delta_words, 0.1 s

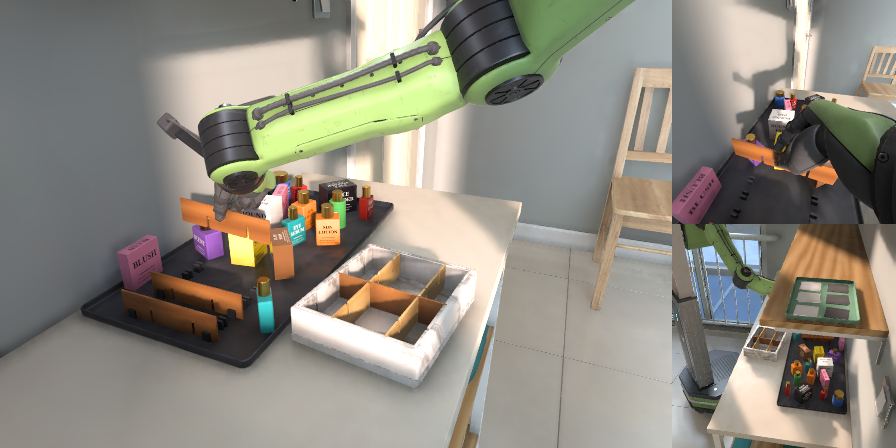R -171 284 680, -47 83 31, 42 -10 90, 0, tips 15 40 124, 24 54 125, 6 53 126, -10 42 56. Base. Camera 1189, -1 41 91, 100 1 0

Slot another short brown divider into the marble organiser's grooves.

R right 10 up 22 near 17 tipaway 2 cw 2t501512496i499495498m500493497r500499501 B500500500
